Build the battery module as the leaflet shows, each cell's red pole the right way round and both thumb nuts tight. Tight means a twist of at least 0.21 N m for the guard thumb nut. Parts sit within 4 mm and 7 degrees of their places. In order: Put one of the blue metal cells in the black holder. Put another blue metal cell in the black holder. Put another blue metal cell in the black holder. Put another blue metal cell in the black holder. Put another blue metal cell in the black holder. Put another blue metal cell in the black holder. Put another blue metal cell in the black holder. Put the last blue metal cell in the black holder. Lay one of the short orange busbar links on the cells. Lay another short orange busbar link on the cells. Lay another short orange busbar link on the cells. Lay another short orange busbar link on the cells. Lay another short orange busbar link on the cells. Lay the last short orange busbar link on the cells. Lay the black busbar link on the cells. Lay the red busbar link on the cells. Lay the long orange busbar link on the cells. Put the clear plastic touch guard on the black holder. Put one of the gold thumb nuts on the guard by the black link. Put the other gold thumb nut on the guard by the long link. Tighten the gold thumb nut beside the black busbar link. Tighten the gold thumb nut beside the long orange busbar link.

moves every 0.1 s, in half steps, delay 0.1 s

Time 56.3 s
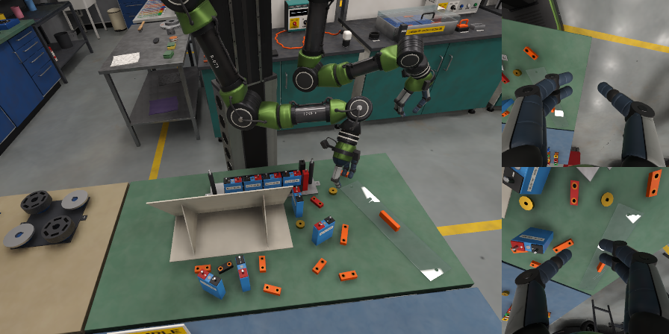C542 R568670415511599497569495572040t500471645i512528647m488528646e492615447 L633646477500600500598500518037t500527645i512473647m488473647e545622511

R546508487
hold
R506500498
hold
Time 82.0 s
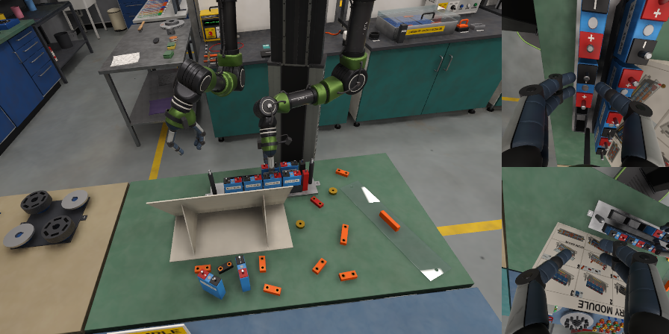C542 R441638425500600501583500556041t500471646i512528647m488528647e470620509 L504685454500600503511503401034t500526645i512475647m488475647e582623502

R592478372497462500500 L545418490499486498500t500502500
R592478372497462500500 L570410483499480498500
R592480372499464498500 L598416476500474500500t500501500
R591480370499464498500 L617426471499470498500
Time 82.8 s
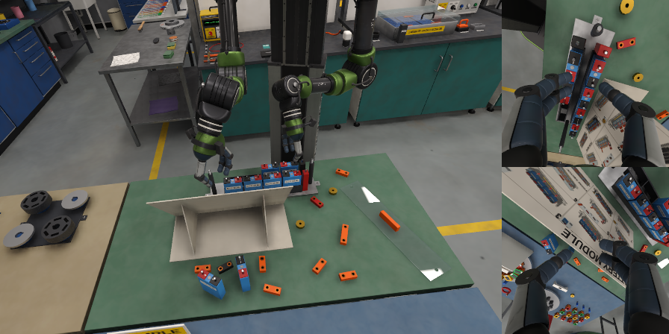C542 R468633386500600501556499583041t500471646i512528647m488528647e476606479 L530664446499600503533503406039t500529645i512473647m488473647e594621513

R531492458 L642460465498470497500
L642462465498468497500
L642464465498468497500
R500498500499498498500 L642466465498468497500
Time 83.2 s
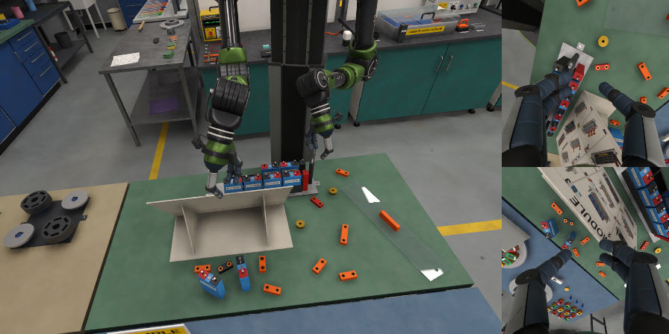C542 R473631379500600500550500586041t500471646i512528647m488528647e477603475 L552658440499600502548502412039t500529645i512473647m488473647e595619523

L644468463498468497500
L644470463498468497500
L646470462498468497500
L646472462498468497500
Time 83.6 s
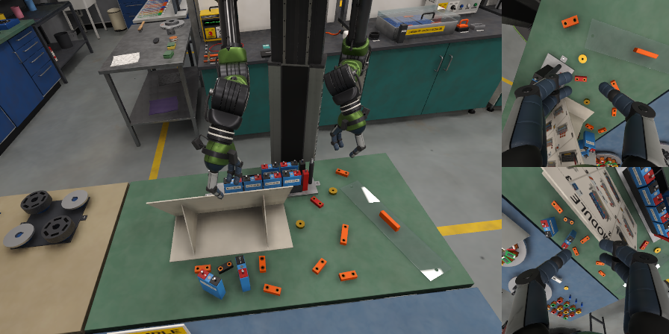C542 R474631378500600500550500587041t500471646i512528647m488528647e477603475 L573653435499600502562502422039t500529645i512473647m488473647e586619527

L647472461498468497500
L646474462499468498500
L644474463499470498500
R500498503 L635476465499472498500
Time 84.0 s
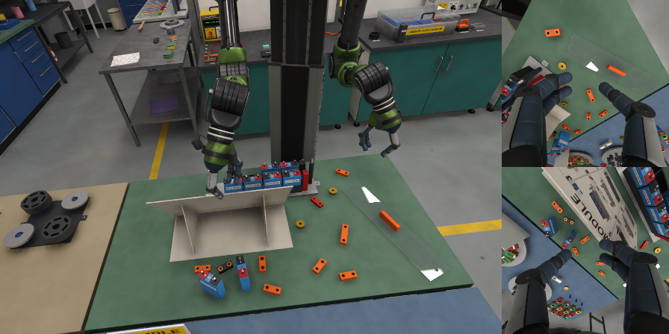C542 R473631378500600500550500587041t500471646i512528647m488528647e477603475 L595649429499600501574501433039t500529645i512473647m488473647e578621520

L613480472498476497500
L585486479498482497500
L551490488
L526494495
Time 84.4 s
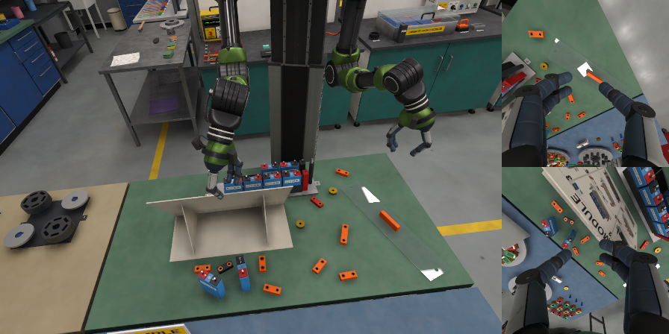C542 R474631378500600500550500587041t500471646i512528647m488528647e477603475 L612646424499600500582501443039t500529645i512473647m488473647e577622511

hold
hold
hold
hold
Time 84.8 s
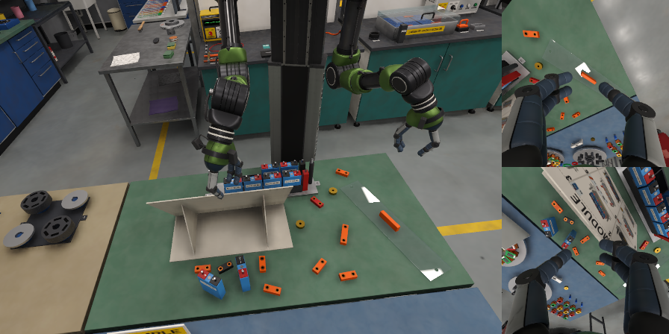C542 R474631378500600500550500587041t500471646i512528647m488528647e477603475 L614646423500600500583500444039t500529645i512473647m488473647e577622510

hold
hold
R498498504 L497498502
hold
hold
R497498502
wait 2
B503500500
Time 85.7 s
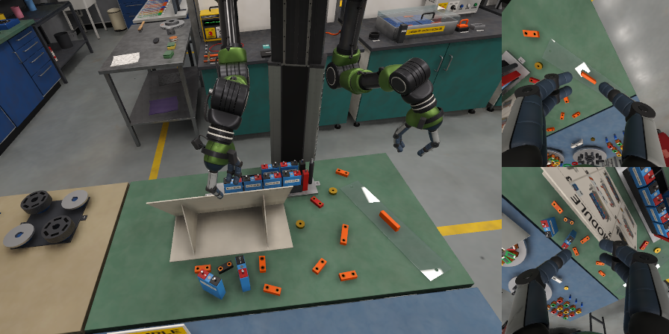C542 R473631378500600500550500587041t500471646i512528647m488528647e477603475 L614646423500600500583500444039t500529645i512473647m488473647e577622510

B511498500
B523496499
B535494499
B544493499
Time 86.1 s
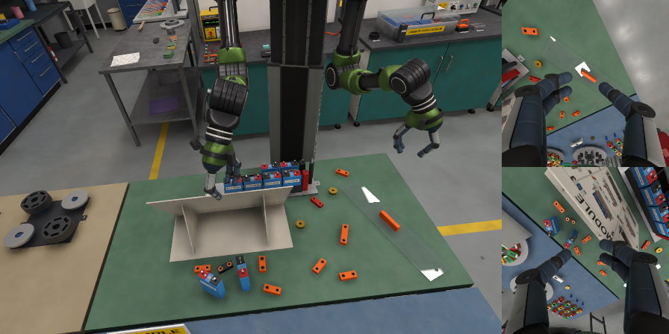C542 R471630374500600500550500587041t500471646i512528647m488528647e473603468 L612645419500600499583500444039t500529645i512473647m488473647e573622503

B550492499
B551492499
R500498503 B548492499
B542493499
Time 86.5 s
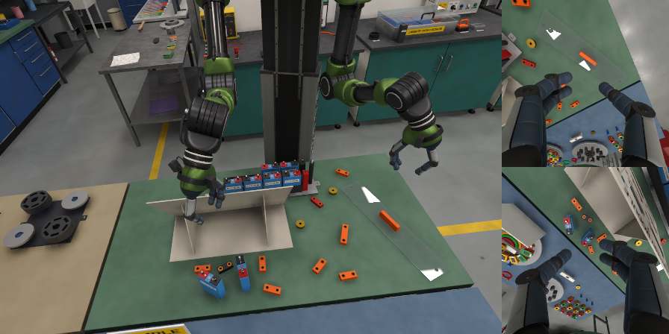C542 R461632354500600500550499587041t500471646i512528647m488528647e464603450 L602646398500600500583500444039t500529645i512473647m488473647e564622484

B533495499
B521497500
hold
hold
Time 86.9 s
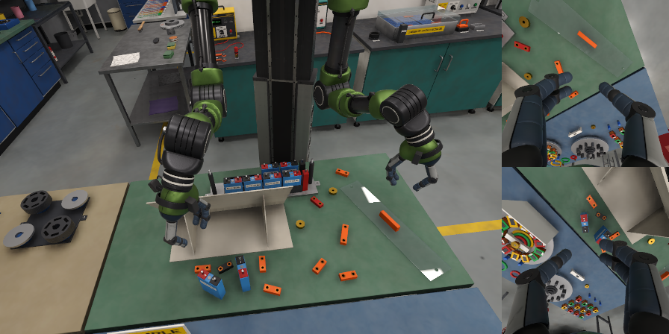C542 R455632343500600500550499587041t500471646i512528647m488528647e460604441 L596646387500600500582500443039t500529645i512473647m488473647e560622476

hold
hold
hold
hold
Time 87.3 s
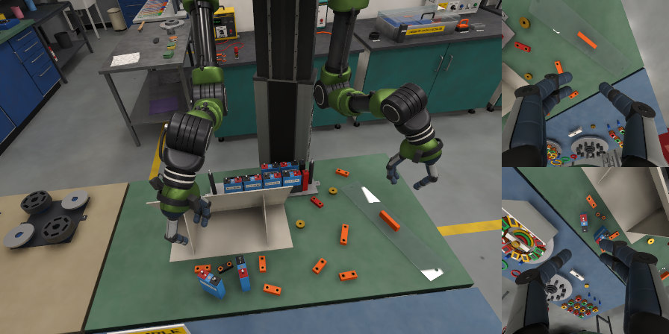C542 R456631345500600500550500587041t500471646i512528647m488528647e460603441 L597646389500600500582500443039t500529645i512473647m488473647e560622476

hold
hold
hold
R501498507
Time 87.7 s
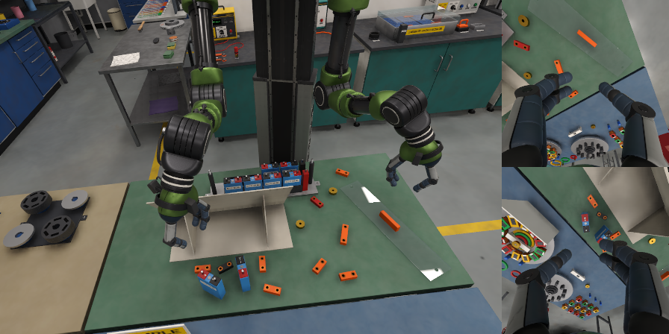C542 R456631344500600500550500587041t500471646i512528647m488528647e460603441 L597646388500600500582500443039t500529645i512473647m488473647e560622476

R498512504
R498530501
R498562501
R500588503
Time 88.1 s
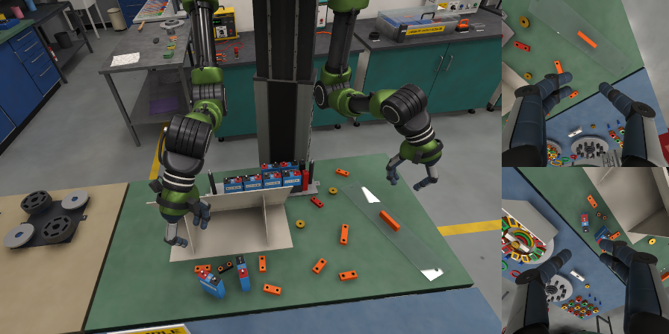C542 R456634344500600500550500587041t500471646i512528647m488528647e460604442 L597646388500600500582500443039t500529645i512473647m488473647e560622476

R501610504 L498498501
R499622506
R499628506
R499630506
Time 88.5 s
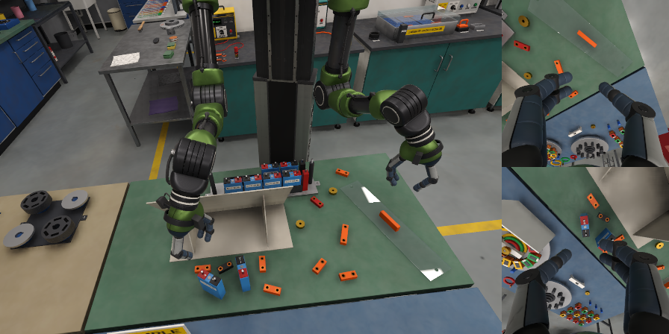C542 R456650344500600501550499587041t500471646i512528647m488528647e460606445 L597646388500600500582500443039t500529645i512473647m488473647e560622476

R499628506498500501500
R499620506
R501602504
R501580504
